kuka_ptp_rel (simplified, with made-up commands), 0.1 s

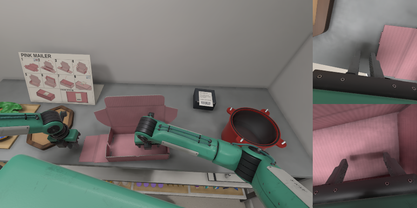R joints 49 0 -86 91 40 -91 70, 434 149 835, 15 4 -99, 30 -95 1, 80. L joints 71 90 -115 118 65 -52 54, 328 500 836, 1 1 -100, 30 -95 -1, 21. Torso joints 734. Base. Head 16 49. Camera 129 25 1522, 63 18 -76, 27 -96 0

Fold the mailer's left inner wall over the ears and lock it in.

R: PTP_REL {A1 -0.17, A2 0.00, A3 -0.12, A4 -0.40, A5 -0.17, A6 0.38, A7 -0.17}
L: PTP_REL {A1 -0.30, A2 -0.44, A3 -0.18, A4 -0.32, A5 -0.28, A6 0.42, A7 0.37}
